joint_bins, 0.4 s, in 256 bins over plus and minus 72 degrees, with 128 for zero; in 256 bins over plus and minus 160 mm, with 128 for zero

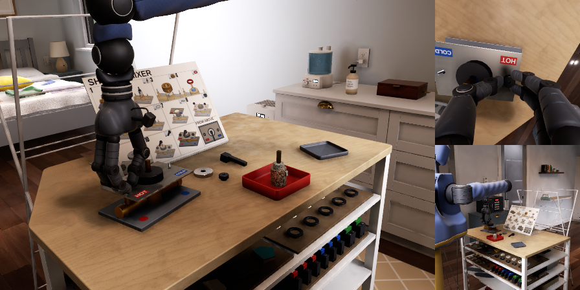R joints 93 2 -102 75 -78 7 73, 791 176 89, 0 3 -100, 0 100 3, 12, tips 0 -18 177, 15 15 178, -15 17 177. Torso joints 743. Camera 233 694 420, 50 -80 -33, -85 -52 -4

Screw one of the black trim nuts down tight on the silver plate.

124 129 136 128 122 120 201 0 128 128 128 128 128 128 128 128 128 126
